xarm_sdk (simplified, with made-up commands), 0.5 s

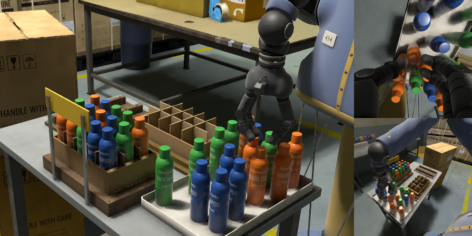R 602 223 200, 0 0 -100, 51 -86 0, 29, tips 0 -27 177, 15 25 178, -15 25 178. Base. Camera 1288 1063 706, -43 -81 -40, -89 46 3
arm.set_servo_cartesian([602.1, 223.0, 200.4, 180.0, 0.0, 30.9])
arm.set_gripper_position(165)
arm.move_thumb(0.0, -26.8, 176.6)
arm.move_index(15.2, 25.2, 177.8)
arm.move_middle(-15.2, 25.1, 178.2)
base.move(0.0, 0.0, 0.0)

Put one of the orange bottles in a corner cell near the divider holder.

arm.set_servo_cartesian([601.2, 223.5, 176.7, 179.9, 0.1, 30.8])
arm.set_gripper_position(166)
arm.move_thumb(0.0, -26.3, 176.8)
arm.move_index(15.2, 25.1, 178.6)
arm.move_middle(-15.2, 24.8, 178.3)
